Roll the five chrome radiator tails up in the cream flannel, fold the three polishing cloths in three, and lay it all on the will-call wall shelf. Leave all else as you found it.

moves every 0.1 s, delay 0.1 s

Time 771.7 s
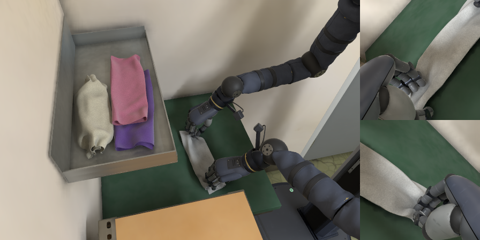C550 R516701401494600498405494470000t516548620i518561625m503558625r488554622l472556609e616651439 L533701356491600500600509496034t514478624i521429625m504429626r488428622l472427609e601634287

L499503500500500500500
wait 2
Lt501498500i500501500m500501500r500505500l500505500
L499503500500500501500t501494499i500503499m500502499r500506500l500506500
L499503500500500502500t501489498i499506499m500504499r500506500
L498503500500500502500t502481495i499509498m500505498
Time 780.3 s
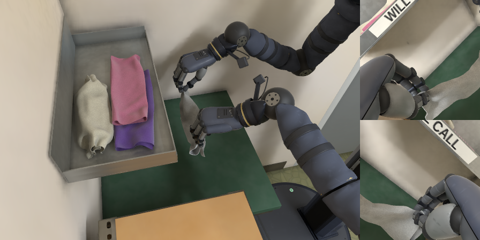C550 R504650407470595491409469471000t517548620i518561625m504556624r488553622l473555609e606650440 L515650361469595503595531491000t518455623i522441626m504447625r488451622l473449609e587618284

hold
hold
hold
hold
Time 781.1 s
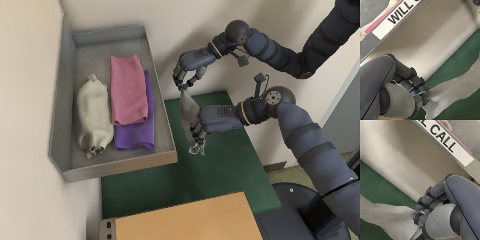C550 R504647407469595491410468472000t517548620i518561625m504556624r488553622l473555609e606651436 L515647362468595503594532491000t518455623i522441627m504447625r488451622l473449609e587618284

R500483501499501503500 L499483501500500503500
R499480501499500503500 L500480501500500504500
R499477502499500504500 L499477501500500504500e495491498
R499475502498501504500 L499475501500500504500e494490498
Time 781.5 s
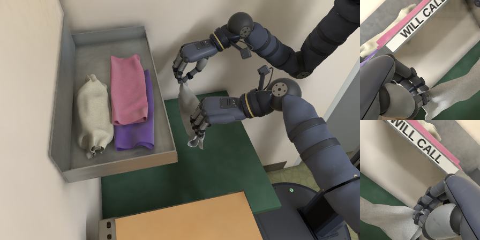C550 R503639408464593490411463473000t517548620i518561625m504556624r488553622l473555609e604650437 L514639362463593503592537491000t518455623i522441627m504447625r488451622l473449609e586616283

R499474502498501504500 L499474502501500504500e495491499
R499474502499501504500e489498497 L499475502501500504500e495492500
R499475502499501504500 L499474502500500505500e495492500
R499475501498501504500 L499475501500500505500e495492500
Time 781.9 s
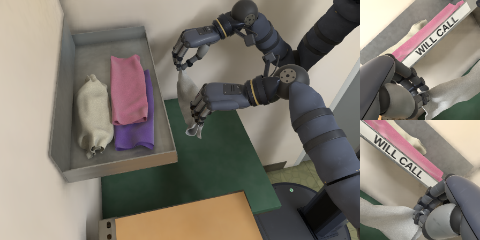C550 R503628409458590488413457475000t516548620i518561625m504556624r488553622l473555609e600649437 L513628363457590504590543491000t518455622i522441627m504447625r488451622l473449609e583612283

R499474502499500504500 L499475501501500505500e495491500
R499474502499500505500 L498474502501500504500
R498475502499501505500 L498474502500501504500
R497475502499501504500 L498475503500501505500
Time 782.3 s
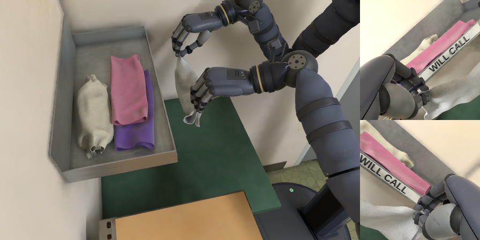C550 R502616409452587487416450477000t516548620i518561625m504555624r488553622l473555609e594648437 L512616363451587505587549491000t518455622i522441627m504447625r488451622l473449609e581608283

R495475503499501504500 L496476503501500504500
R494476504499502504500 L493475503502501504500
R493476504500502504500 L492476503502501504500e494488501
R493476504500502504500 L493477503501501504500
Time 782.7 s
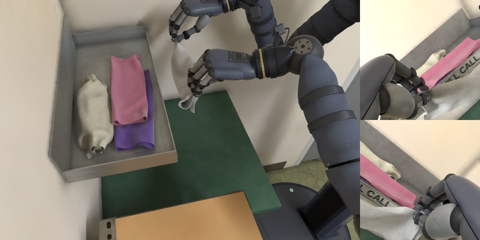C550 R499605411447584487419445479000t516548620i518561625m504555624r488553622l473555609e587645437 L510605365446584507583555491000t518455622i522441627m504447625r488451622l473449609e579604284

R493478503500502504500 L493477503501501504500
R494480503500502504500 L494480503501501504500
R495483503500501503500 L495483503501501503500
R496486502500501503500 L496485502501501502500
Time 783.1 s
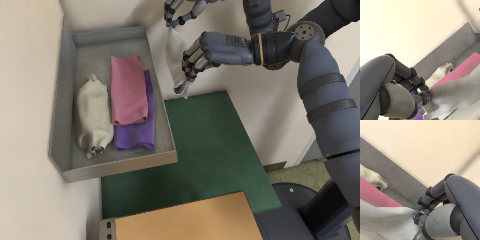C550 R496596413442580489422440481000t516548620i518561625m504555624r488553622l473555609e579641437 L507596366441580509580560491000t518455622i521441627m504447625r488451622l473449609e576599286

R497489501 L497488501501501502500
R498491501500501502500 L498492501
L499496501501500501500
hold
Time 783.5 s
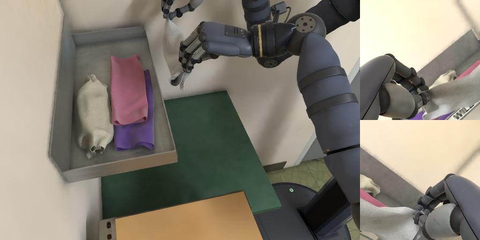C550 R495591413439579489423438482000t516549620i518561625m504555624r488553622l473555609e575639438 L505591367440579511578561491000t518455622i521441627m504447625r488451622l473449609e575597286

hold
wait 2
R497499500 L497499500
R494499501 L494499501
R490499502500500499500 L490498502500501500500
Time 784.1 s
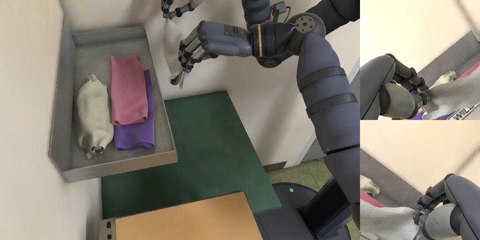C550 R494591413439578489424438482000t516549620i518561625m504555624r488553622l473555609e575639438 L505591367439579511578562491000t518455622i521441627m504447625r488451622l473449609e575597287

R488498503501500499500 L488498503500501499500
R485498504 L485498503500501499500e497493503
R483498504 L483498503e496491504
R481497504501500499500 L482497504501502499500
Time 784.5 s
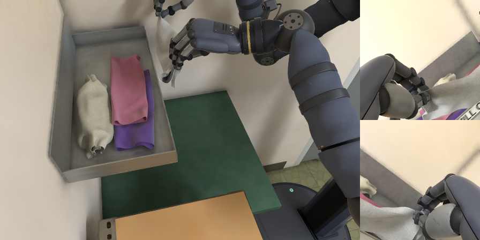C550 R488590415440579490423439482000t516549620i518561625m504555624r488553622l473555609e571636438 L498590369440579512579561490000t518455622i521441627m504447625r488451622l473449609e573594289

R480497504501501499500 L480497505
R480497504501501500500 L479496504501501500500
R480498504501500500500 L480497505501501500500
R480498505501500499500 L480497505500502499500e495485507
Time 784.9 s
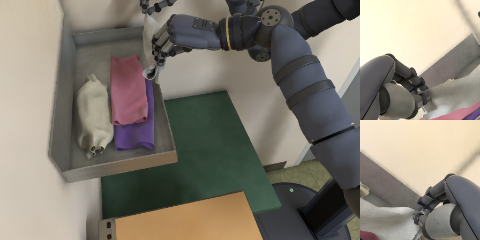C550 R480590416441580492422440482000t516549620i518561625m504555624r488553622l473555609e567633438 L491589371442580514579560489000t518455622i521441627m504447625r488451622l473449609e572592292

R480498504 L480497504500502499500e494478505
R480501502501501500500 L480499502501501499500e495478504
R480504501501501499500 L480503500501501499500e496481504
R480505500 L480504499500501499500e497484505
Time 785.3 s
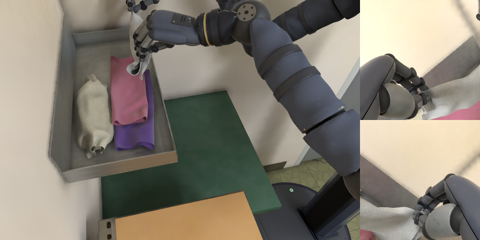C550 R471590418442581493421442481000t516549620i518561625m504555624r488553622l473555609e563629438 L481589373444581516580558487000t518455622i521441627m504447625r488451622l473449609e570584295

R480507499501500499500 L481505499500501499500e497484506
R480508499501500499500 L481505500501501499500e497484508
R481508499501501499500 L481505499e497485510
R482507499 L482506499500500499500e498485511
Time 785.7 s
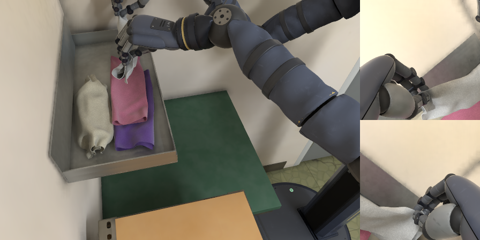C550 R462593418444582494420444481000t516549620i518561625m504555624r488553622l473555609e559626437 L473591372445582517581557486000t518455622i521441627m504447625r488451622l473449609e569577298

R484507499501500499500 L483505500500501499500e498487513
R486506499 L485504499500501499500e498492512
R488503500 L488503499e498497512
R491504500 L491502499500500499500
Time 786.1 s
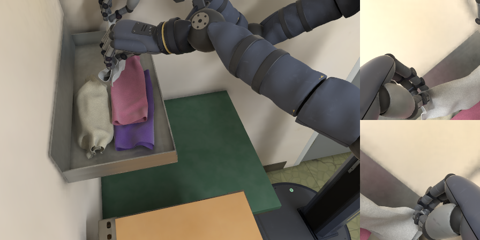C550 R454596418445583495419445480000t516549620i518561625m504555624r488553622l473555609e557623435 L465593372447583517582555485000t518455622i521441627m504447625r488451622l473449609e568571303

R493501500500500500500 L494501500
L497500500
R500500499
hold
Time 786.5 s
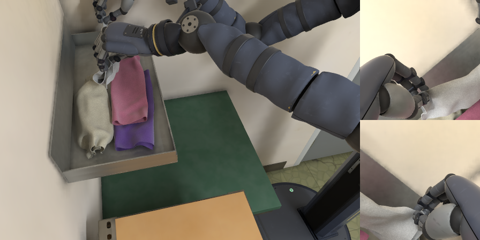C550 R451597418445584495418446480000t516548620i518561625m504555624r488553622l473555609e555622435 L462594372448584517583554485000t518455622i521441627m504447625r488451622l473449609e568571307

hold
hold
R499501500 L499502499
R497503499500501500500 L498503499
R494504499500501499500 L496504499500500499500
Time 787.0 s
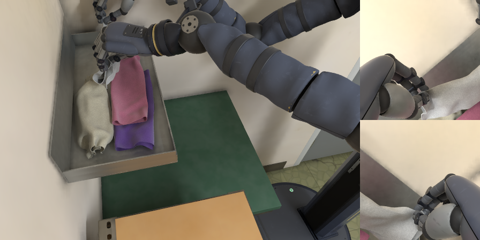C550 R451597418445584496418446480000t516548620i518561625m504555624r488553622l473555609e555622435 L461594372448584517583555485000t518455622i521441627m504447625r488451622l473449609e568572307

R493505499 L495505499
R493507498501500499500 L496507499500500499500
R494509498 L497509500501500498500
R500509500501500498500 L500509500500499498500
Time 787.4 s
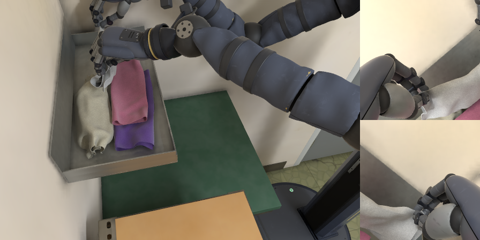C550 R448600417447585496417447481000t516548620i518561625m504555624r488553622l473555609e555621433 L460597372449584517583553486000t518455622i521441627m504447625r488451622l473449609e568573309

R505511501501500496500 L505509501500499497500
R508511502501501496500 L508510502500499497500
R509511502501501496500 L508510502499499497500
R510510502501500495500 L509509502499499496500
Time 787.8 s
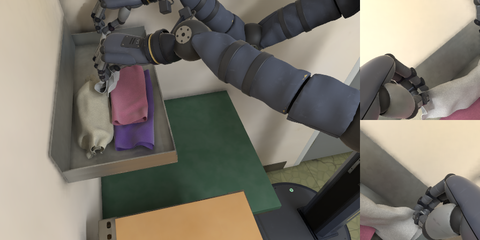C550 R449605418451587498415451480000t516548620i518561625m504555624r488553622l473555609e556623434 L461601372453586517586550487000t518455622i521441627m504447625r488451622l473449609e568574310

R510510502501500495500 L509509502499499496500
R510509503501500496500 L509509502499499496500
R511509503501500496500 L510509503499500496500
R512508503501500495500 L511509503499499496500
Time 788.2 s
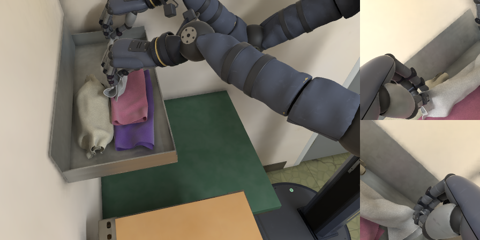C550 R454610419457590499412457480000t516548620i518561625m504555624r488553622l473555609e558624435 L465606373457589515589545487000t518455622i521441627m504447625r488451622l473449609e568575309

R512508503501500495500 L511509502499499497500
R511508502501500495500 L510508502498499497500
R510508502501500495500 L509508502499499496500
R508507502501500496500 L508507503499499496500
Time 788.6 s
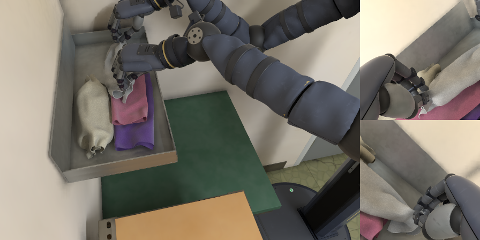C550 R459613420463593501409464479000t516548620i518561625m504556624r488553622l473555609e560626437 L470610374462592512591540488000t518455622i521441627m504447625r488451622l473449609e568577307

R507506501501500496500e502502499 L507506502499499497500
R506504501501500496500e501502498 L506504501500499497500
R505503500 L504503500
L502501500500500499500
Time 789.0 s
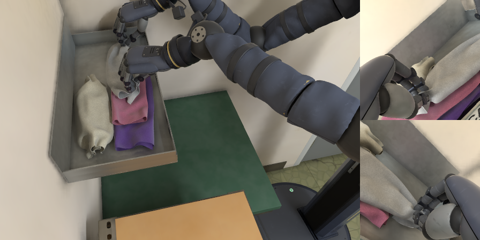C550 R462616421469595502407470479000t516548620i518561625m504556624r488553622l473555609e560627437 L473613375466593511593535489000t518455622i521441627m504447625r488451622l473449609e568577308

R501501500500500499500
hold
hold
R499497500500499501500 L499498500500500501500e499495501
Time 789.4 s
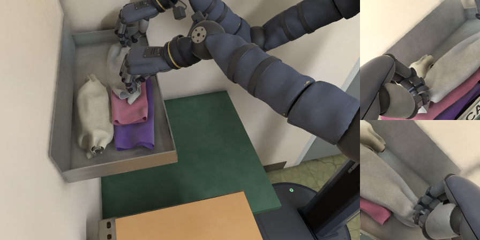C550 R463617421470595502407471479000t516548620i518561625m504556624r488553622l473555609e561627437 L473613375467594511593534489000t518455622i521441627m504447625r488451622l473449609e568577308

R498494499499499502500 L499495499500500502500
R498491499499500503500 L498492499500500502500
R498490499499500504500 L497491499501501503500
R497487499499500506500 L497488499501501504500
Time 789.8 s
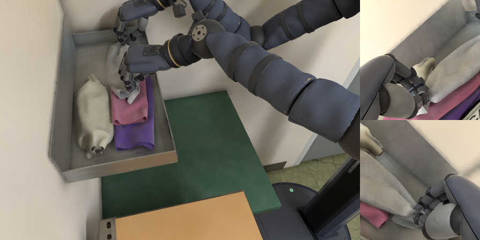C550 R462615421468595501408469478000t516548620i518561625m504556624r488553622l473555609e560626437 L473611375465593511593536489000t518455622i521441627m504447625r488451622l473449609e568576307

R495485498499500506500 L496486498500500504500
R495484498499500506500 L495485498500501505500
R494483499498499507500 L495485498501501506500
R493484498498499508500 L494486497502501506500
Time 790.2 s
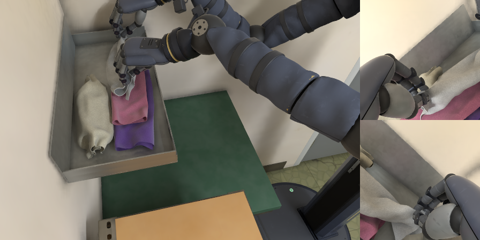C550 R460608420459591500411460479000t516548620i518561625m504555624r488553622l473555609e559626437 L471605374459591512590542488000t518455622i521441627m504447625r488451622l473449609e568574306

R492485498498500508500 L492486496502502507500
R491486498498500508500 L490487495501502507500
R490486498498500508500 L490488495502502507500
R490488497498500508500 L490488496502502507500
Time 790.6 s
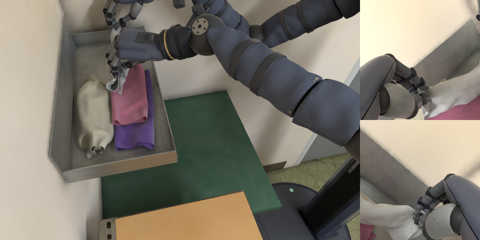C550 R456601419449586496416449480000t516549620i518561625m504555624r488553622l473555609e559625436 L467599373451586515585551487000t518455622i521441627m504447625r488451622l473449609e568574304

R490490497498501508500 L490490496502501507500
R487494497498500506500 L489494496501501506500
R485499496499500505500 L487499496501501505500
R484503495499500505500 L486502496501501505500
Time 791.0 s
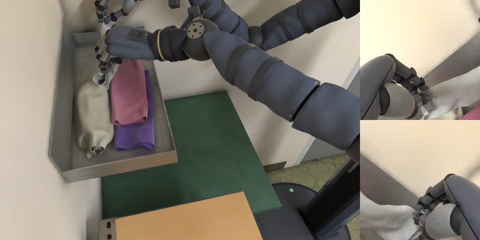C550 R449597418439579494423439482000t516549620i518561625m504555624r488553622l473555609e557624433 L461595371442579519579560486000t518455622i521441627m504447625r488451622l473449609e568575305

R485504496499500505500 L486503496501501505500
R487502497499500504500 L488502497501501504500
R489501497499500503500 L491501498501500503500
R492501498 L493501497500500503500
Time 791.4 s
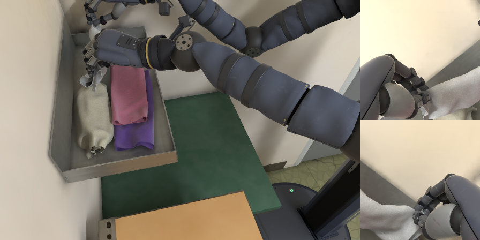C550 R443598416435576493426435482000t516549620i518561625m504555624r488553622l473555609e556624432 L455596370438576521575565486000t518455622i521441627m504447625r488451622l473449609e568577308

R495501498500500502500 L496501498
L498500499
hold
R500500500
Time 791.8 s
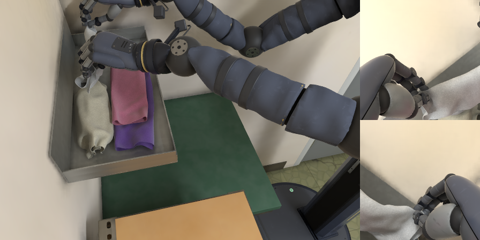C550 R440598415433574493428433482000t516549620i518561625m504555624r488553622l473555609e556623431 L453596369436574521573567486000t518455622i521441627m504447625r488451622l473449609e568578310

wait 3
R500502500 L500501499
R500504500 L500503499
R501507500 L500504500
R501508500 L500505500
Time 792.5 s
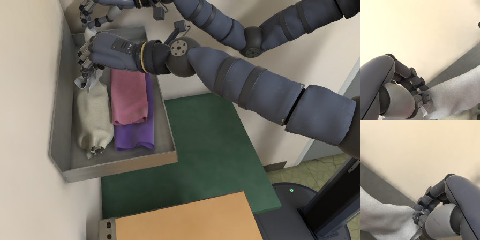C550 R440599416433574493428433482000t516549620i518561625m504555624r488553622l473555609e556623431 L453596369436574521573567486000t518455622i521441627m504447625r488451622l473449609e568578310

R500510500500501500500 L501506500501500501500
R501511500 L501507500
R503512500500500499500 L503508500500500500500e500502497
R506510502 L506507501500499499500
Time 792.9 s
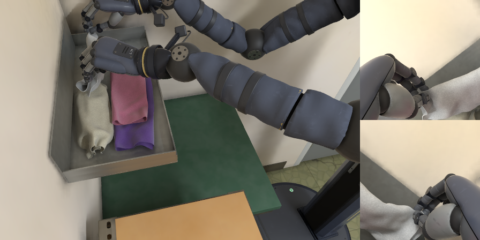C550 R441604416433574493428433483000t516549620i518561625m504555624r488553622l473555609e558626431 L453599369436574521573567486000t518455622i521441627m504447625r488451622l473449609e568580310

R510506503500500498500 L510504502500499498500
R514504503501500497500 L514503504500499497500
R516502504501500497500 L515502504499499497500
R516503504501500496500 L515503503499499496500
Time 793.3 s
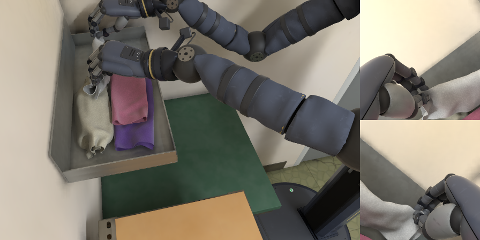C550 R445607417435576494426435483000t516549620i518561625m504555624r488553622l473555609e560628432 L457602370437575520575565487000t518455622i521441627m504447625r488451622l473449609e568581306

R515504503501500495500 L514504503499499495500
R514505503501500494500 L513504504499499495500
R514505503502500493500 L513504504499500494500
R513504503502500493500 L512505503499499494500
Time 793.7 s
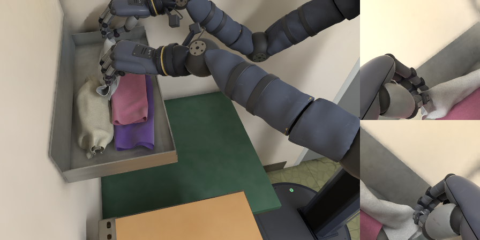C550 R452609418441580495421441482000t516549620i518561625m504555624r488553622l473555609e563630435 L463604371442580518579560488000t518455622i521441627m504447625r488451622l473449609e568581303

R511505502502500493500 L511505503499499494500
R510506502501500493500 L510506503499499493500
R509506502501500492500e498499499 L508507502498499493500e499493502
R508506502502500492500 L508507503498499494500
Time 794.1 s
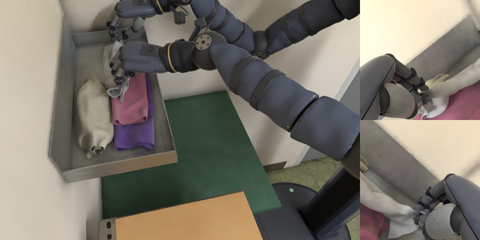C550 R457612420450586497416450480000t516549620i518561625m504555624r488553622l473555609e564630436 L469606373450585516585552488000t518455622i521441627m504447625r488451622l473449609e568580302

R506505501502500493500 L507506502499498494500
R506505501502500493500 L506507502499499493500
R505505501502500493500 L505507502499499494500
R504504501501500494500 L505506502499499495500
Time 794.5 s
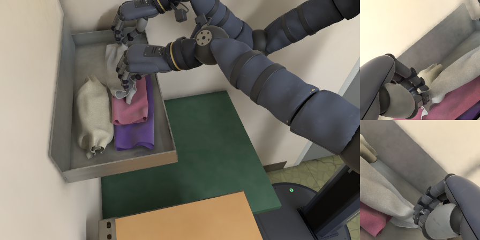C550 R461615420460592499410461479000t516549620i518561625m504555624r488553622l473555609e563629437 L472610374458590513589543489000t518455622i521441627m504447625r488451622l473449609e568578304

R503504501501500495500 L504505501499500495500
R503504500501500495500 L503504500499500496500
R502502500501500496500 L503503500500499497500
R502501500 L502503500500499498500
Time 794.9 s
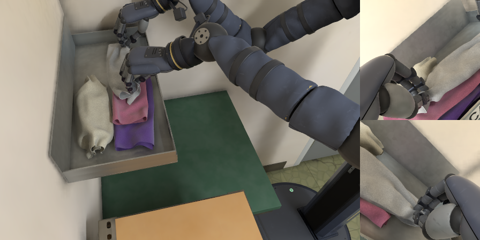C550 R462617421468595501407469479000t516549620i518561625m504555624r488553622l473555609e561628437 L474612374465593511592537489000t518455622i521441627m504447625r488451622l473449609e568578305

R502501500501500499500
L501500500500500499500
hold
hold
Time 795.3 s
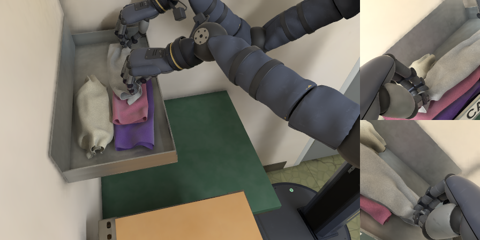C550 R463617421470595502407471478000t516549620i518561625m504556624r488553622l473555609e561627437 L474613374467594511593534489000t518455622i521441627m504447625r488451622l473449609e568578306

hold
Li498523490
Rt501513494i502484495m501495498r500501500l499501500 Lt500481491i499518493m501506497r500497500l500498500
Rt500498501i502492498m501500500r500504500l499505500 Lt498497498i498508497m500499499r500492500l499493500
Rt498487504i502498500m500503501r500506500l500506500 Lt495509502i497500499m500494500r500490500l500490500
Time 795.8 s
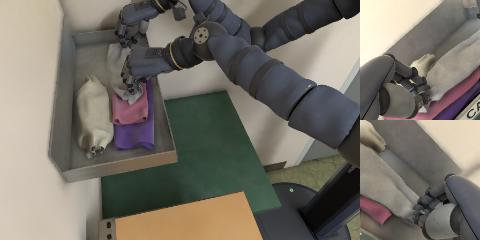C550 R463617421470595502407471478000t517548620i519561626m504556625r488554622l472555609e561627437 L474613374467594511593534489000t519455623i524441627m504447625r488450622l473448609e568578306

Rt497486504m500504501r500506500l500506500 L500500500t496511502i497499499m500493500r500492500l500493500
Rt498486503i501500500 Lt496511502m500494501r500495500l500495500
Rt499495501 Lt499506501m500498501
Rt500499500 Lt500501500l500498500
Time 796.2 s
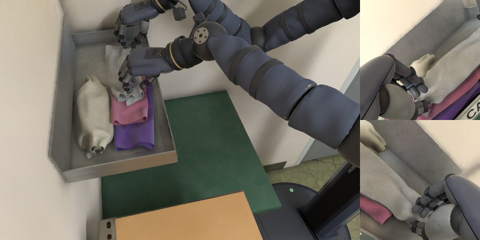C550 R463617421470595502407471478011t515533625i521559625m504559626r488560621l472562609e561627437 L474613374467594511593534489012t515466625i521441626m504440625r488440622l472439609e568578306

Rt500498500i500504500m500504500r500503500l500503500 Lt500502500i501497500m500498500r500496500l500496500
R499499500 L500499500
R499498500i500504500r500503500l500503500
R499498500t500496500i500505500m500504500r500505500l500505500 L499498500t500505500i500495500m500495500r500496500l500495500
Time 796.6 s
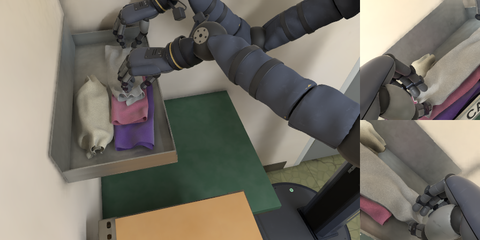C550 R463617421470595502407471478017t514531625i521563625m504563626r488563621l472565609e560627437 L474613374467594511593534489016t515469625i521438626m504438626r488436622l472435609e568578306

R499497499i500503500r500503500l500503500 L499497499t500503500i500497500m500497500r500498500l501497500
R500495499t501495500i500505500m500505500r500505500l500505500 L500496499t501505500i500495500m500495500r500495500l501495500
R501493500i500503500m500503500r500503500l500503500 L500495499t501502500i500498500m500498500r500498500l500498500
R501490500499500502500t500496500i500504500m500503500r500504500l500504500 L500492500500500501500t500504500i500496500m500496500r500496500l500496500
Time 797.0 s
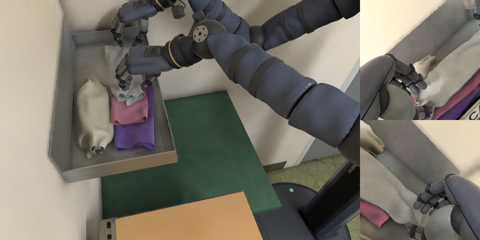C550 R462616421470595502407471478026t515527625i521567625m504567626r488568622l472570609e560626437 L474612374467594511593534489025t515473625i521433626m504433626r488433622l473431609e568578306

R501487500499500503500t500497500m500502500 L501489500500500502500i500498500r500498500l500498500
R501484500499500504500t500497500i500503500m500503500r500503500l500503500 L502486500500500504500t500504500i500497500m500497500r500497500l500497500
R502482500499500505500t500497500i500503500m500503500r500503500l500503500 L502485500501500505500r500498500l500498500
R504481500498500507500i500502500r500502500 L503485500501500505500t500503500i500497500m500498500r500497500l500497500e500493493
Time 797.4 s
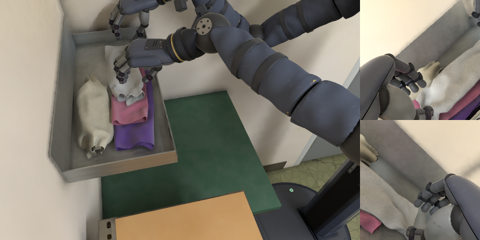C550 R463609421465594501408466479033t515523625i521571625m504571626r488571622l472573609e559625437 L474606374463592511592538489032t515477625i521430626m504430626r488429622l473427609e568576305

R504482501498500508500t500498500i500502500m500502500r500502500l500502500 L504485500501500506500m500497500
R505485501498500507500 L505487501501500506500t500502500i500498500r500498500l500498500
R505488501499500506500t500499500 L505490500500500505500
R503493501 L503494500
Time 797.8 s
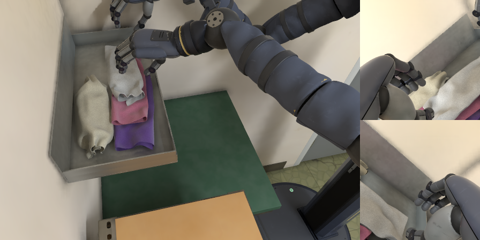C550 R464602421455589498413456480037t515521625i521573625m504573626r488574622l472576609e560626438 L476600375455588513588546490037t515479625i521427626m504427626r487427622l472425609e568574302

hold
R500500500
hold
R501500500t500499500m500501500 L501500500i500499500r500499500l500499500
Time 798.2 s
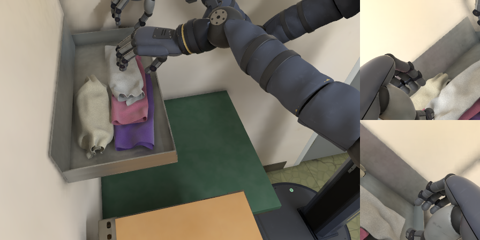C550 R464601421454589498413454480037t515521625i521573625m504573626r488574622l472576609e561627438 L476599374454588512588547490038t515479625i521427626m504427626r487426622l472425609e568574301

R504500499499500501500 L504499499
R507499499t500498500i500501500r500501500l500501500 L507499498500499501500t500502500i500499500m500499500r500499500l500499500
R511498498499499502500t500499500 L511499497500499502500l500499500
R513499497498499502500t500498500i500502500m500502500r500502500l500503500 L513500496500499502500t500502500i500498500m500498500r500498500l500498500
